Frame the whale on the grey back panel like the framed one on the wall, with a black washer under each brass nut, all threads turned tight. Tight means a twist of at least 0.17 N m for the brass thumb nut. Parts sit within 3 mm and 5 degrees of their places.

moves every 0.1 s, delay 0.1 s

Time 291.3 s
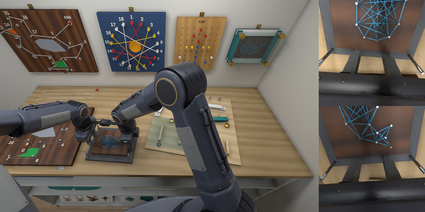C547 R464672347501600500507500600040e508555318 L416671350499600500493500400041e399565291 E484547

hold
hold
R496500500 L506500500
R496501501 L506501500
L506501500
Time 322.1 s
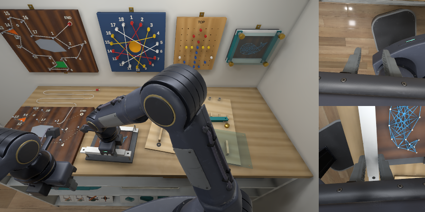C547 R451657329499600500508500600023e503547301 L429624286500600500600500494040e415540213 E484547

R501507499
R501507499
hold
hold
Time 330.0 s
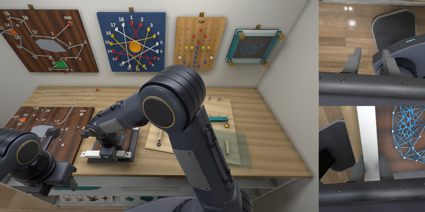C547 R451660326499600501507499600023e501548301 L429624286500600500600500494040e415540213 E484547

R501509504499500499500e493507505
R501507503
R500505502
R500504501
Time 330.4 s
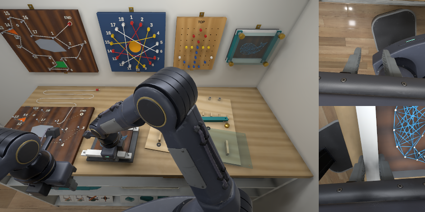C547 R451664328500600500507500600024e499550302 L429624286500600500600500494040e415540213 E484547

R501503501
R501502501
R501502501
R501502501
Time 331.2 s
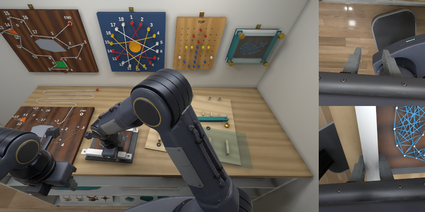C547 R450667329500600500507500600023e498551304 L429624286500600500600500494040e415540213 E484547

R501500499500500501510
hold
hold
hold
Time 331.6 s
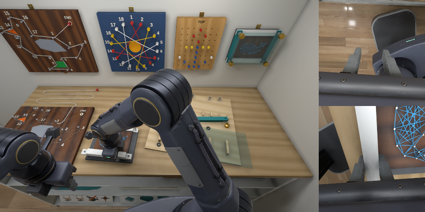C547 R450667329500600500508500600024e498551304 L429624286500600500600500494040e415540213 E484547

hold
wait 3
R501498500
R501495499500500502500
R502492499500500503500
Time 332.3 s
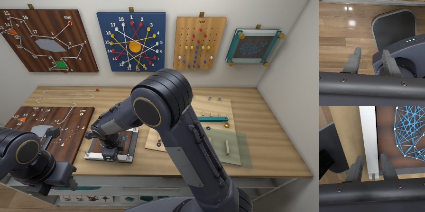C547 R450667329500600500507500600033e499551304 L429624286500600500600500494040e415540213 E484547

R502491499501500504500
R501490499501500505500
R501491499500500504500
R501493499500500503500
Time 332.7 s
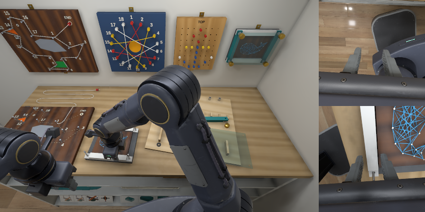C547 R451663329494600501508500600033e503548303 L429624286500600500600500494040e415540213 E484547

hold
hold
hold
R502494500500500498500
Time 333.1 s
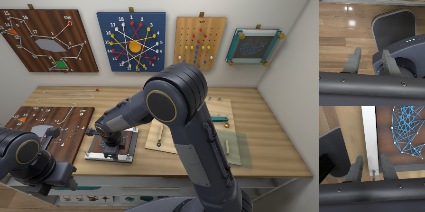C547 R451662329492600501507500600033e504547303 L429624286500600500600500494040e415540213 E484547

R504488500500501497500
R511482502500505495500
R521479504499511494500
R535485508499519496500
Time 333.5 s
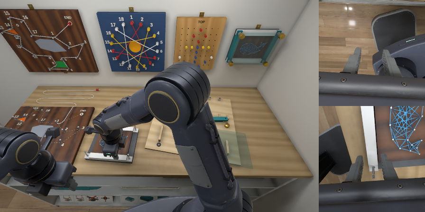C547 R453657330497600501512500599033e506545301 L429624286500600500600500494040e415540213 E484547

R546494511499525498500
R551499512500528500500
R552500512500529500500
R551499512500529500500
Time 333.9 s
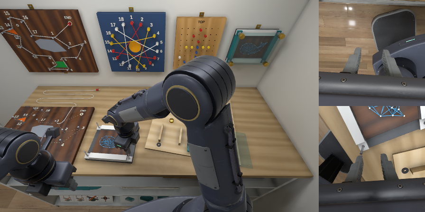C547 R472654334499600500546500589033e517540299 L429624286500600500600500494040e415540213 E484547

R551499512500529499500
R551499513500529499500e518494495
R551500512500529500500
R550500512500528500500
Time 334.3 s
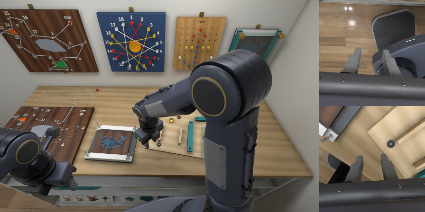C547 R492654340500600500578500562033e525538297 L429624286500600500600500494040e415540213 E484547

R550500512500528499500
R550499512500528499500
R550499512500528500500
R550500513500529500500
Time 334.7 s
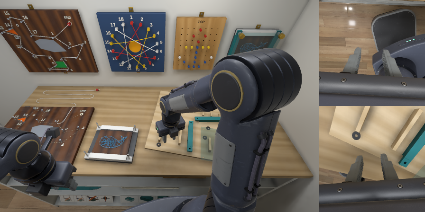C547 R513654345500600500597500526033e533537297 L429624286500600500600500494040e415540213 E484547

R549501512500528499500
R543508510500524499500
R532515508501518500500
R519517505501511500500
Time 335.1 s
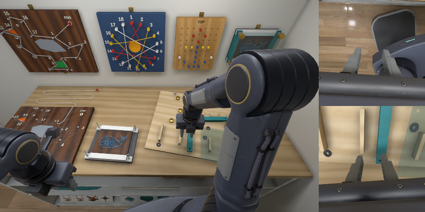C547 R531657349500600500599500489033e537538301 L429623286500600500600500494040e415540213 E484547

R508514501
R502507499
hold
R500500499500500500500
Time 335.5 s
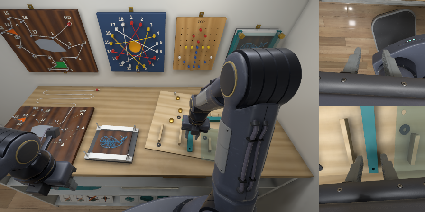C547 R535662350500600500598500483033e536540304 L429623286500600500600500494040e415540213 E484547

hold
hold
R500503501
R500508502
R501514504
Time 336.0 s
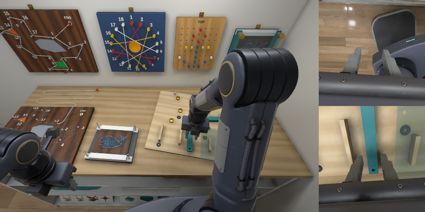C547 R535663351500600500598500482033e535540306 L429623286500600500600500494040e415540213 E484547

R502516505
R501513503
R501509500
R500505499
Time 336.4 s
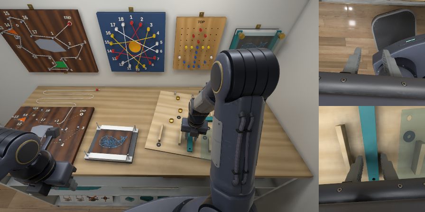C547 R535669352500600500598500483033e534544311 L429624286500600500600500494040e415540213 E484547

R500504499
hold
hold
hold
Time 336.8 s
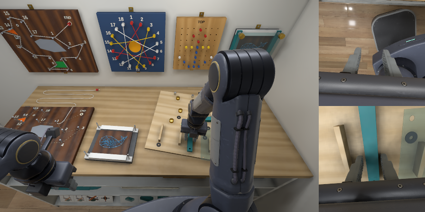C547 R535670352500600500598500483033e534544312 L429624286500600500600500494040e415540213 E484547

hold
hold
hold
R500500499
hold
hold
hold
R500499499500500500480
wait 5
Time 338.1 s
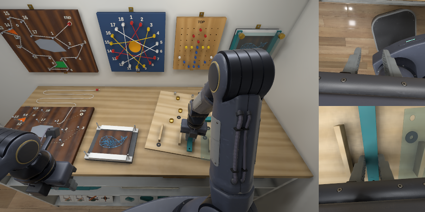C547 R535670352500600500598500483023e534544312 L429624286500600500600500494040e415540213 E484547

R501496499
R501490499
R500478499
R500465499e504485473
